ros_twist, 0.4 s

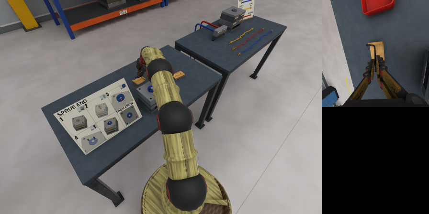R 791 -479 95, 43 -3 -90, -89 16 -43, 4. Camera 30 128 909, 41 -46 -79, -75 -66 0

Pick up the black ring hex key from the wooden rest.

twist: {linear: {x: -0.070, y: 0.023, z: 0.185}, angular: {x: 0.23, y: 0.64, z: -0.65}}
gripper: {position: 0.000}
